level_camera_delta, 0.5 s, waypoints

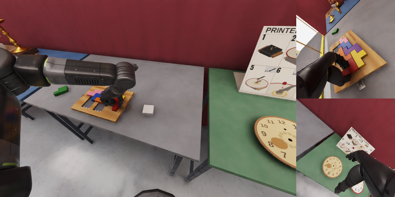R 402 106 49, 0 100 0, 29 0 96, 96, tips 15 -12 123, 21 106 124, 4 106 125, -13 107 122, -28 104 102. L -188 408 352, -1 100 -2, 94 0 -35, 19, tips 15 -29 124, 24 -63 125, 6 -63 125, -10 -42 56, -22 -41 51. Base. Head 17 33. Camera 1200, -5 73 68, 100 7 0

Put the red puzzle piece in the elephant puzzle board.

R500500500 L500500500500500500505t500503500i500497500m500497501r500500500l501501501 B500500500
